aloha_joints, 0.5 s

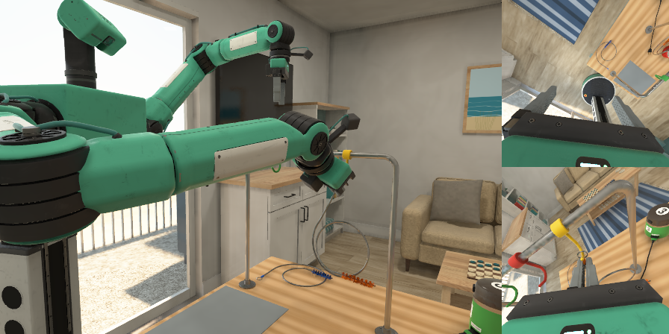R joints 80 38 -76 91 -80 43 3, 711 -43 309, 34 76 -55, 74 -57 -35, 4. L joints -23 140 39 92 135 -92 30, 536 326 532, 0 0 -100, 0 -100 0, 110. Torso joints 729. Base. Camera 676 -753 433, -21 97 -12, 98 21 1
[-0.393, 2.438, 0.676, 1.614, 2.356, -1.613, 0.530, 1.00, 1.400, 0.658, -1.328, 1.590, -1.400, 0.756, 0.059, 0.04, 0.729, 0.000, 0.000, 0.000]

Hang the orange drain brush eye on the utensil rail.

[-0.393, 2.438, 0.676, 1.614, 2.356, -1.613, 0.530, 1.00, 1.276, 0.661, -1.246, 1.596, -1.339, 0.598, -0.078, 0.00, 0.729, 0.000, 0.000, 0.000]
